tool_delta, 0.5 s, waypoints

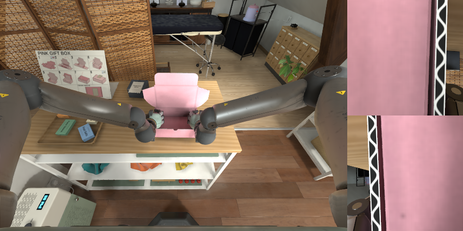R 125 549 479, 4 52 85, -100 0 4, 9, tips 0 -13 144, 23 14 145, 0 14 145, -23 1 141. L -99 550 487, 3 53 85, -100 -1 4, 10, tips 0 18 146, 23 -10 142, 0 -9 143, -23 -1 140. Base. Head 0 49. Camera 1491, 0 75 66, 100 0 0

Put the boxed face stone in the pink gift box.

R465458428500515500541t500478501i500522502m500522501r500531505 L463548449500510499541t500518499i500474505m500474504r500468507 B500500500 E500500
